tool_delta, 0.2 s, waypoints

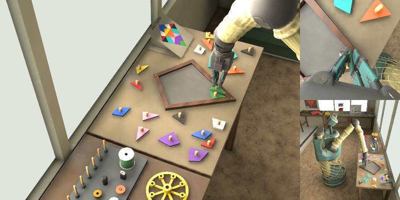R 255 1225 1217, -1 100 0, 91 0 -40, 11. Base. Camera 1281, -1 74 67, 100 2 0

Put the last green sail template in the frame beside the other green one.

R500502509500500500496 B500500500
